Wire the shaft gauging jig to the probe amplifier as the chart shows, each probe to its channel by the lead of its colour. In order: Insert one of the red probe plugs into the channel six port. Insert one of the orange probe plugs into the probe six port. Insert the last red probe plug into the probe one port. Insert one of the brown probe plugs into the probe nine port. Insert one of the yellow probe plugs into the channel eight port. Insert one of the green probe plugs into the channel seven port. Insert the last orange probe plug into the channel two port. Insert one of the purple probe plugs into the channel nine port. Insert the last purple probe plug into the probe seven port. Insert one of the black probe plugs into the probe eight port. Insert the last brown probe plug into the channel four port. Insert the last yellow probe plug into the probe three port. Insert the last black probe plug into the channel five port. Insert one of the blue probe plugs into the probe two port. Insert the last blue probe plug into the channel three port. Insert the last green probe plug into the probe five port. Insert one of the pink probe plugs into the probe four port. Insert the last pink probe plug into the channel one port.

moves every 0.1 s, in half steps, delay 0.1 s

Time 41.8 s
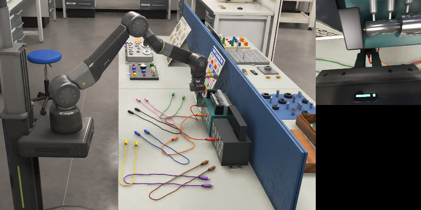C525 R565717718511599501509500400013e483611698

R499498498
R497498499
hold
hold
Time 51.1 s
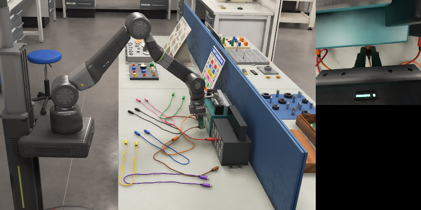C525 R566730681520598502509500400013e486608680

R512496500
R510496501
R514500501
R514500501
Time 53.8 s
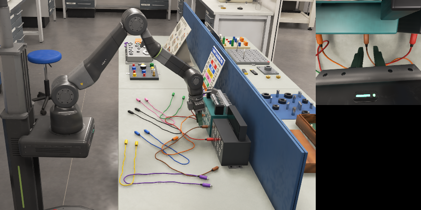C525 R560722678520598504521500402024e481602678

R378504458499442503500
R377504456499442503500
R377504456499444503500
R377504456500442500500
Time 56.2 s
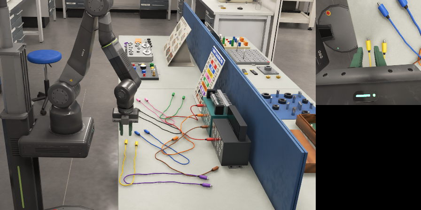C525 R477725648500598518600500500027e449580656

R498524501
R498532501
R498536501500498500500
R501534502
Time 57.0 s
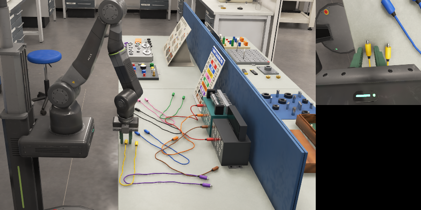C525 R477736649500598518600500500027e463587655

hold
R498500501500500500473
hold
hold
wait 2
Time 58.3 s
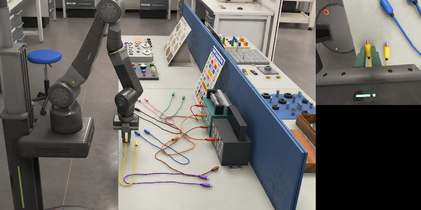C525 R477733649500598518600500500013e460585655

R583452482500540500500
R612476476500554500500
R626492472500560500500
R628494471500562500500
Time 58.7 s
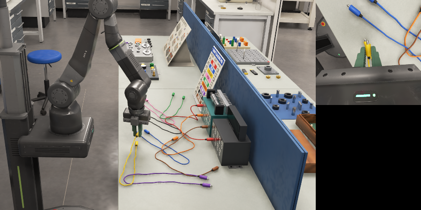C525 R493724645505598518596500473013e455583655

R625494470499564498500
R625494470499564498500
R626494472499562498500
R626494472499562498500
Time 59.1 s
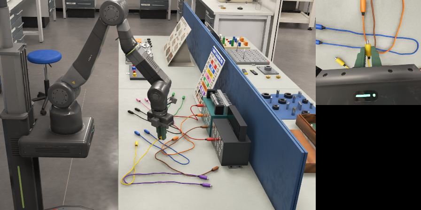C525 R521723639512598514574501432013e465589653

R623494471501562497500
R622494469501562497500
R623500471499560498500
R616510475499554498500
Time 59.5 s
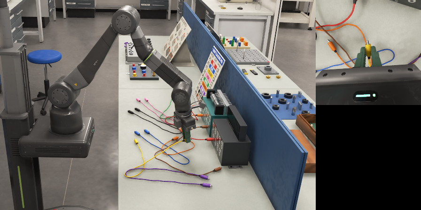C525 R544722633516598508542501409013e477597652

R589526485499536498500
R555536494499518498500
R529532501
R513520502
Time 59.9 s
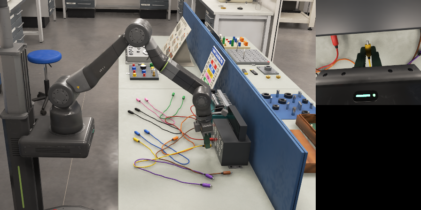C525 R567727629518598501509500400013e489609652

R504508502
hold
hold
hold
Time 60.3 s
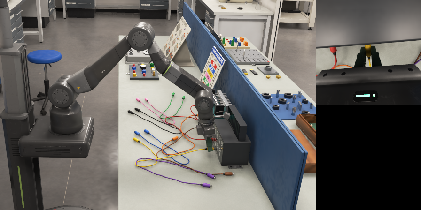C525 R569730629518598501509500400013e491612652

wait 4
R500498500
R506500501501500497500
R508500502501500494500
R510500501
R510498501
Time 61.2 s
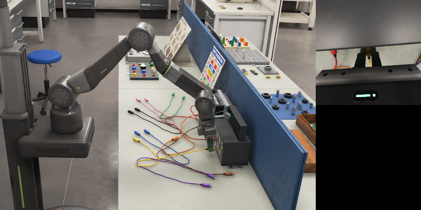C525 R571730629520598502509500400013e492612652

R511498503
R513500502
R513498502
R517500501
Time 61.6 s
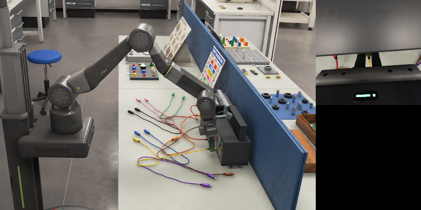C525 R572730629520598502509500400013e493613652

R518500503
R515500502
R507500500
R504500500
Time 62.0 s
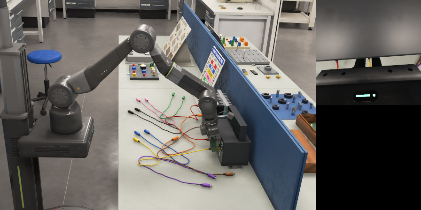C525 R573730629519598502509500400013e493615652

R500500500
R497500499
hold
hold
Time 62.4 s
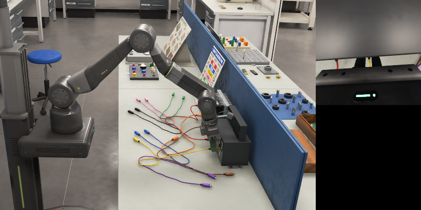C525 R573730629521598502509500400013e493614652

R498498501
hold
hold
hold
R497498499500500500511
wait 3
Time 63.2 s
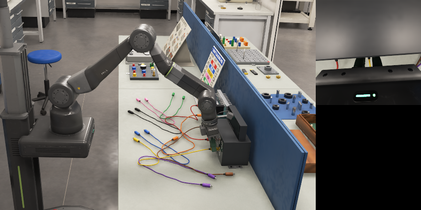C525 R573730629520598502509500400024e493614652

R498496501
R496488500
R490476506
R476462526500494500500
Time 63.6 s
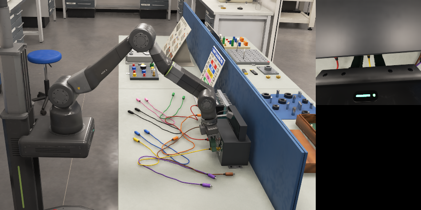C525 R573728629520598502509500400024e492613652

R462456556500488500500
R451470584500480500500
R445488605500476500500
R443500613500474500500
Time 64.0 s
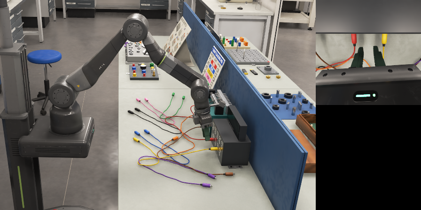C525 R566722640521598504517500402024e485605657

R441500614500472500500
R441500614501472502500
R443500613501474502503
R443502613500474500500
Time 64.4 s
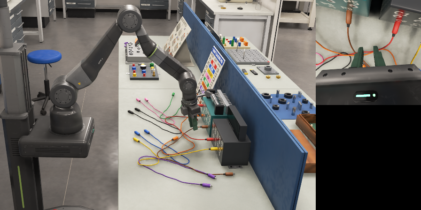C525 R553722667519598508539500408024e478598669

R443502613500472500500
R443500613501472502500
R443500613501474502500
R446500614500474500500
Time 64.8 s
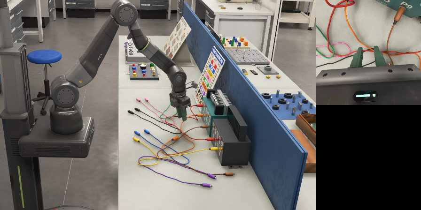C525 R542722688517598511554500416027e471594680

R452502617500472500500
R468502619501472502500
R483500621501472502500
R496500623501472502500
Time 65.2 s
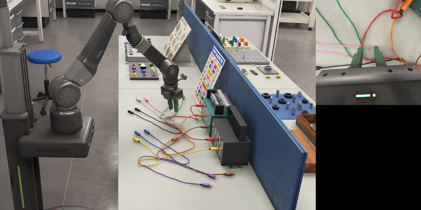C525 R532723716514598514571500430027e466594692

R502500626502470499500
R504502624502470499500
R506500623502472499500
R506500623501472502500
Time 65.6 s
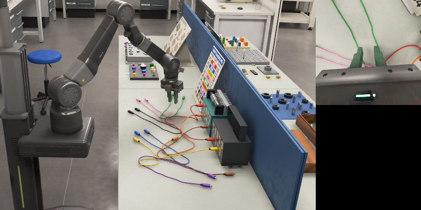C525 R533723740511598516583499445027e466600705

R506500623501472502500
R505500622502472499500
R504500620502472499500
R504500617500472500500
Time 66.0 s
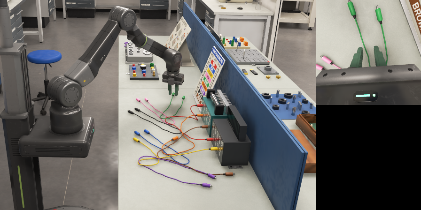C525 R534724770507598518594500466027e467609718

R504500610500474500500
R501500586502480499500
R501498558502486499500
R501496528
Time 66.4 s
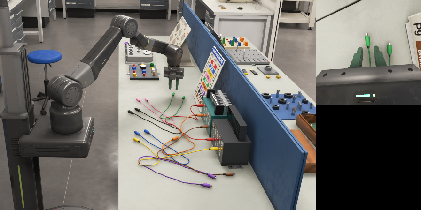C525 R535724791503598518598500482027e468621730

hold
R499498498
hold
R499500498
R499504498
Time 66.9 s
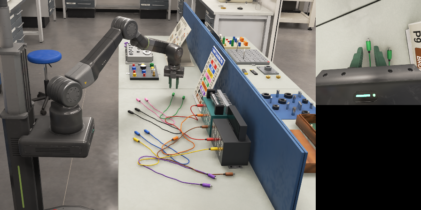C525 R535724793503598519599500484027e468624731

R499512498
R499522498
R496532498
R496534498
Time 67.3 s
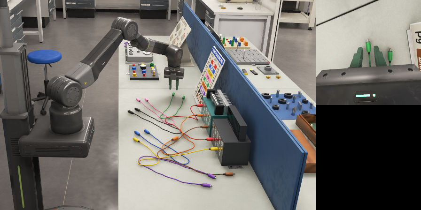C525 R536726793503598519599500484027e469625732

R499532498
R499526498
R499518498
R499506498500500500500
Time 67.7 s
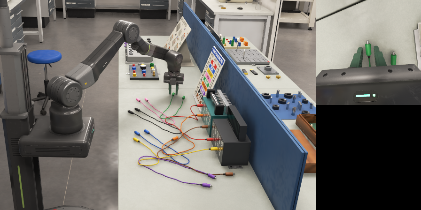C525 R535735793503598519599500484027e470629734

hold
hold
R496498498500500500473
hold
hold
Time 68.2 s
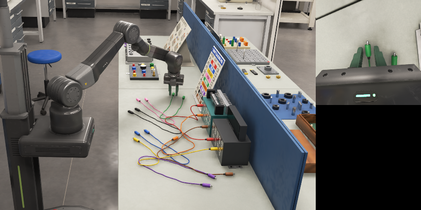C525 R536736793503598518599500484027e470630734

R499498498
hold
hold
hold
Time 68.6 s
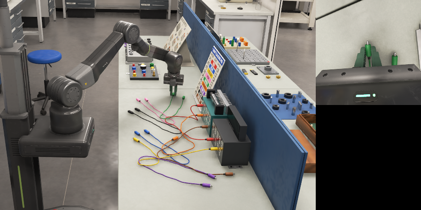C525 R535736793503598518599500484013e470630734

hold
hold
hold
R498498497
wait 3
R499486498
R499470494
R497448472500506500500
R491436444500512500500
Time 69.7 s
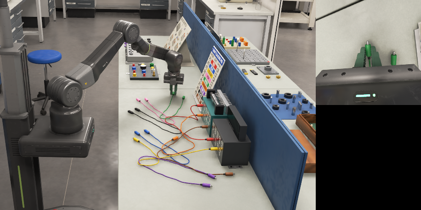C525 R535734793503598518599500484013e470628733

R488450409500522500500
R486476382500528500500
R486492370500530500500
R485494368500532500500
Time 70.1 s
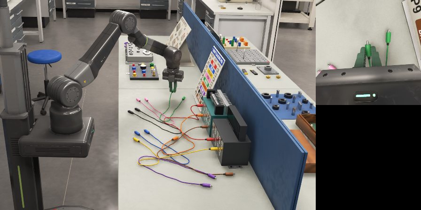C525 R534724775506598518595500470013e467613722

R483494370498532501500
R482496368498530501500
R485496368498530501500
R485494368500532500500
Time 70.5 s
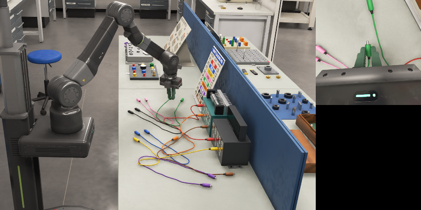C525 R531723748509598517586500449013e465601709

R487494369499532498500
R492496369499532498500
R509496370498532501500
R526496371498530501500
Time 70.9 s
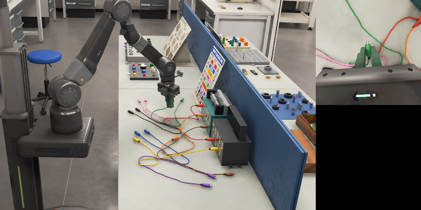C525 R529723720514598514571500430013e463594696

R543496375498530501500
R551496377499530498500
R555494379499530498500
R556494381499530498500
